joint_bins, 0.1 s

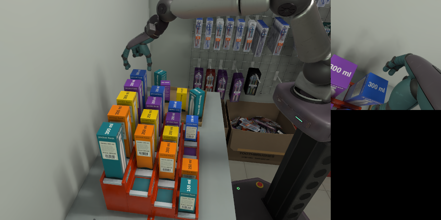R joints -11 47 -53 72 50 44 -21, 684 -201 354, -1 1 -100, 91 -42 -2, 72, tips 15 3 125, 24 90 126, 6 90 126, -10 40 62, -22 39 56. Torso joints 798. Base. Camera 731 596 721, -16 -80 -59, -98 18 1

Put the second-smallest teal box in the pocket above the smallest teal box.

128 131 121 127 126 130 145 192 128 128 128 128 128 128 128 128 128 128 128 128 128 128 128 128 128 128 128
